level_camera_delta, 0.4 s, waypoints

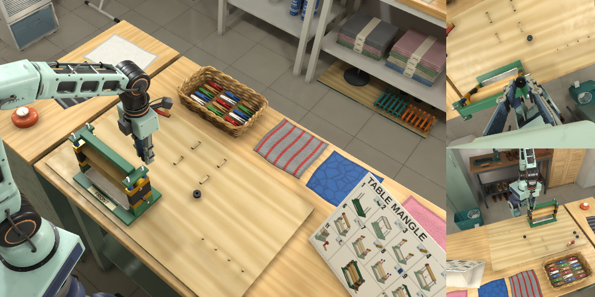R -187 990 747, 0 100 -1, 68 -1 -73, 25. Base. Camera 1253, 3 79 61, 100 -3 0

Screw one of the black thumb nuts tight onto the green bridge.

R498502498500500500492 B500500500
